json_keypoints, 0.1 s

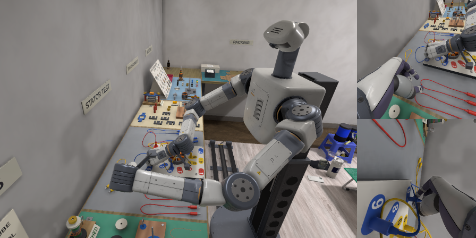R 600 -29 49, 42 -60 -68, 82 57 1, 0, tips 12 40 123, 16 58 126, 7 44 68, -10 40 60, -21 40 54. L 610 198 158, -43 -25 -87, -51 86 0, 8, tips 15 -30 125, 15 -63 125, 6 -43 74, -10 -40 66, -22 -39 60. Base. Camera 550 777 744, -9 -87 -48, -100 9 3
{"right": {"points": [549.8, 42.7, 130.9, 591.9, -34.7, 48.8, 608.3, -23.3, 49.0], "thumb": [12.0, 39.9, 122.7], "index": [15.7, 58.3, 125.7], "middle": [6.8, 43.6, 68.0], "ring": [-9.8, 40.2, 60.1], "little": [-21.2, 40.1, 54.2]}, "left": {"points": [661.8, 228.9, 262.4, 603.4, 210.6, 158.3, 617.5, 186.4, 158.4], "thumb": [14.7, -30.3, 124.7], "index": [15.2, -62.9, 125.4], "middle": [6.5, -43.5, 74.1], "ring": [-9.8, -40.2, 66.1], "little": [-21.6, -39.2, 59.7]}, "base": [0.0, 0.0, 0.000]}

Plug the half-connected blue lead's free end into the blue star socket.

{"right": {"points": [547.0, 41.7, 120.1, 587.3, -35.4, 36.8, 603.7, -24.0, 36.6], "thumb": [19.8, 74.2, 103.5], "index": [23.9, 18.9, 102.3], "middle": [6.8, 43.6, 65.8], "ring": [-9.9, 40.3, 58.5], "little": [-20.9, 40.2, 53.2]}, "left": {"points": [663.3, 228.9, 261.2, 604.7, 210.7, 157.2, 618.9, 186.3, 157.3], "thumb": [15.4, -30.2, 124.9], "index": [15.2, -63.9, 125.7], "middle": [6.4, -43.5, 74.5], "ring": [-9.9, -40.7, 65.7], "little": [-20.9, -39.2, 59.5]}, "base": [-0.1, -0.1, 0.000]}
